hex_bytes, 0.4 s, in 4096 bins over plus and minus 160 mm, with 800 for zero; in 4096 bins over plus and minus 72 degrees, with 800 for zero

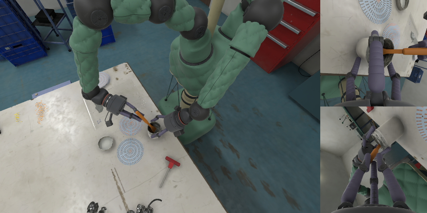R -84 614 291, 88 28 -39, -24 96 15, 16. L -12 681 260, -68 73 -3, -73 -68 -3, 76. Camera 1490, 1 87 49, 100 -1 0

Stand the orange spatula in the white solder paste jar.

7FC8027FC805805800AFB80080080080080080048E
